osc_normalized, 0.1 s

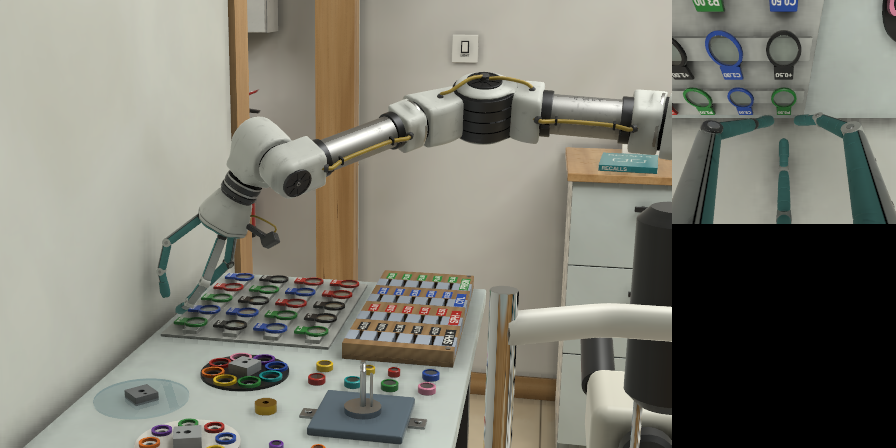R 888 -3 53, 50 3 -87, 38 89 25, 34, tips 0 -23 200, 20 12 200, -20 11 200. Base. Camera 244 1353 542, 26 -93 -24, -96 -27 0

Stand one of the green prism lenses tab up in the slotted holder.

[0.006, -0.001, -0.022, 0.000, 0.000, 0.000, 0.62, 0.000, 0.000, 0.000, 0.000, 0.000, 0.000, 0.000, 0.000, 0.000, 0.000, 0.000, 0.000]
